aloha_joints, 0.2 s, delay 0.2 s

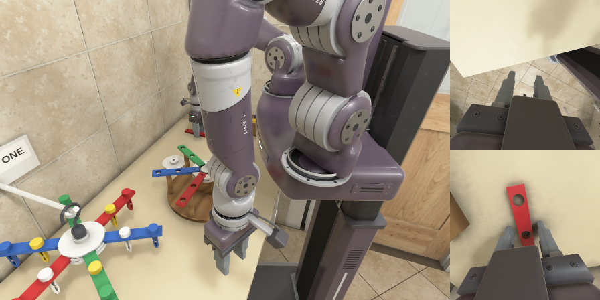R joints 46 72 20 66 0 23 158, 365 -510 815, -1 0 -100, 41 91 0, 46. L joints 30 14 41 132 -1 -7 -75, 222 280 986, -1 0 -100, -71 -70 1, 38. Torso joints 842. Base. Camera 235 596 1465, 0 -83 -56, -100 -1 1
[0.526, 0.236, 0.721, 2.312, -0.010, -0.119, -1.308, 0.40, 0.811, 1.249, 0.348, 1.155, -0.003, 0.395, 2.753, 0.49, 0.842, 0.000, 0.000, 0.000]

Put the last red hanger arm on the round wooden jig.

[0.525, 0.236, 0.721, 2.312, -0.008, -0.119, -1.310, 0.40, 0.812, 1.253, 0.348, 1.152, -0.004, 0.393, 2.753, 0.06, 0.842, 0.000, 0.000, 0.000]
